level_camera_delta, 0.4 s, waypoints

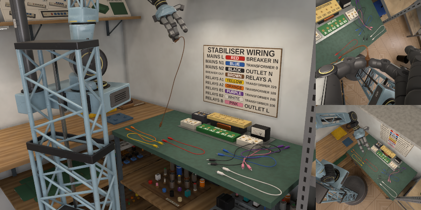R 87 104 1439, 36 85 -38, 3 -42 -91, 3, tips 0 -16 159, 30 95 176, 0 10 161, -30 94 176. Camera 1505, -1 29 96, 100 5 0

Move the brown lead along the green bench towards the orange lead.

R492495506500501501497t500512492i500497501m500481488r500498501
